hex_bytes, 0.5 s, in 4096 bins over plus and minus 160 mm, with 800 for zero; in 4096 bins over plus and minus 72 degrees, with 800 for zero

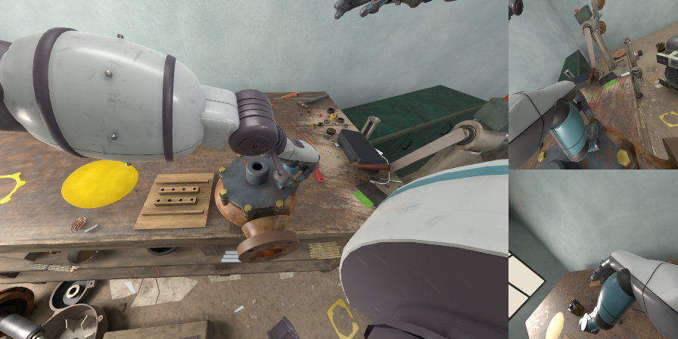R 280 51 662, -88 38 -30, -31 2 95, 84, tips 21 6 153, 30 110 155, 6 110 155. L 110 379 292, 2 100 3, -86 3 -50, 2, tips 24 -41 133, 27 -73 136, 9 -54 89. Base. Head -38 48. Camera 558, 0 74 67, 100 0 0

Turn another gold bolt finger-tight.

8008008008008008004C480080080080080080080080080080F7E47EE80182BB5AFFF80C7DF7F48028137F38017FF7E6800800800800800
